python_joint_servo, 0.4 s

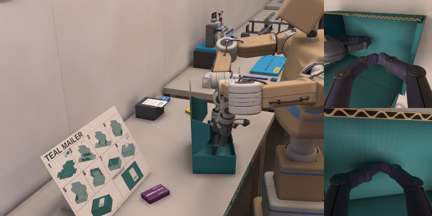R joints 88 -2 -112 88 -58 -8 85, 359 -1 815, 9 18 -98, -9 98 18, 0, tips 0 -3 142, 0 6 144. L joints 99 37 -108 126 -48 -6 93, 331 101 923, 9 -46 -88, -11 87 -47, 0, tips 0 7 145, 0 -5 145. Torso joints 504. Base. Camera 353 1469 1662, 14 -91 -40, -99 -14 -3
right.servo_j([1.536, -0.042, -1.952, 1.531, -1.004, -0.133, 1.482])
right.gripper.move(0.000)
right.move_thumb(0.000, -0.003, 0.142)
right.move_index(0.000, 0.006, 0.144)
left.servo_j([1.727, 0.642, -1.878, 2.191, -0.835, -0.112, 1.627])
left.gripper.move(0.000)
left.move_thumb(0.000, 0.007, 0.145)
left.move_index(0.000, -0.005, 0.145)
torso.move(0.504)
base.move(0.000, 0.000, 0.000)

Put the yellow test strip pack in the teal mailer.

right.servo_j([1.631, -0.018, -1.864, 1.627, -1.100, -0.078, 1.558])
right.move_thumb(0.000, -0.013, 0.146)
right.move_index(0.000, 0.012, 0.146)
left.servo_j([1.804, 0.761, -1.902, 2.364, -0.973, -0.164, 1.812])
left.gripper.move(0.061)
left.move_thumb(0.000, 0.044, 0.146)
left.move_index(0.000, -0.043, 0.147)
